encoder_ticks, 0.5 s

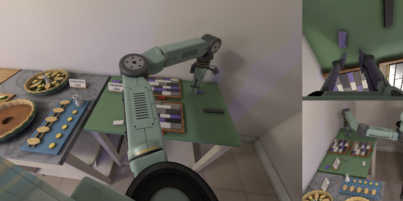R joints -40 103 91 82 76 92 45, 800 -13 855, -3 0 -100, -100 -5 3, 36. Torso joints 586. Base. Head 22 48. Camera 229 29 1314, 62 25 -74, 37 -93 0
1588,3221,3080,2984,2912,3097,2561,36,586,0,0,2048,2294,2594

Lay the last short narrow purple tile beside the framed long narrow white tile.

1672,3200,3101,2903,2943,3076,2606,36,586,0,0,2048,2293,2594
